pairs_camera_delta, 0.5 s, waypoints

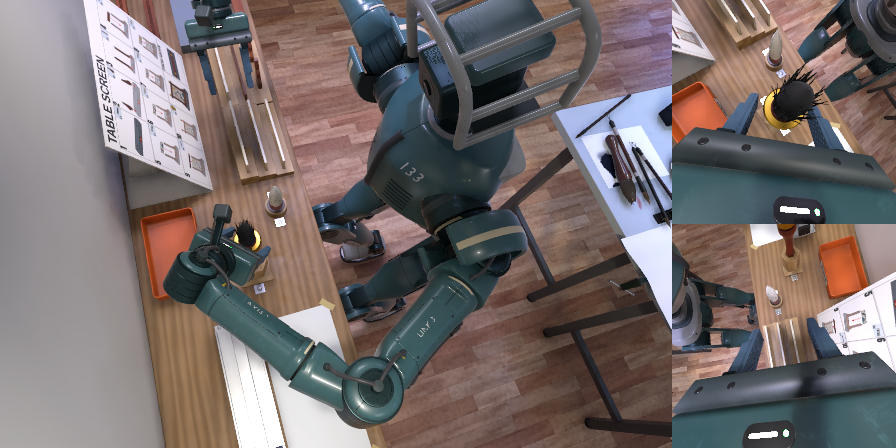R -205 -272 856, 11 84 53, -95 24 -19, 61. L -169 36 837, 20 -20 96, 88 46 -9, 68. Base. Camera 986, 10 -37 -92

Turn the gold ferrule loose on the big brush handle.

R: position x=+0 y=+0 z=+0 | L: position x=-1 y=-1 z=+0 rotation rx=-3.3 ry=+12.1 rz=+30.1 grip=-40
